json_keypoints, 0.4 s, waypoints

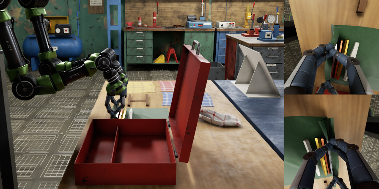R 513 -88 53, -12 0 -99, -99 0 12, 0, tips 0 -4 145, 12 3 147, -12 4 147. L 513 73 54, -12 0 -99, 99 -1 -12, 0, tips 0 1 143, 12 -5 146, -12 -3 146. Base. Camera 671 -1552 545, -2 96 -27, 100 2 0
{"right": {"points": [528.0, -88.0, 172.5, 523.0, -88.1, 52.2, 503.1, -88.2, 54.6], "thumb": [0.0, -4.3, 145.3], "index": [11.5, 3.1, 146.5], "middle": [-11.5, 4.1, 146.9]}, "left": {"points": [527.7, 73.4, 172.8, 522.8, 73.2, 52.5, 502.9, 73.4, 55.0], "thumb": [0.0, 1.0, 143.3], "index": [11.5, -4.9, 146.4], "middle": [-11.5, -3.0, 145.7]}, "base": [0.0, 0.0, 0.000]}

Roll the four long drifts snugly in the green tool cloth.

{"right": {"points": [534.9, -88.6, 174.0, 528.1, -88.7, 53.8, 508.3, -88.7, 56.6], "thumb": [0.0, 28.2, 121.9], "index": [11.5, -23.8, 130.2], "middle": [-11.5, -22.8, 130.4]}, "left": {"points": [535.0, 74.0, 174.2, 528.0, 74.0, 54.0, 508.2, 74.0, 56.8], "thumb": [0.0, -27.1, 122.4], "index": [11.5, 21.7, 130.4], "middle": [-11.5, 21.2, 130.5]}, "base": [0.1, 0.2, 0.000]}
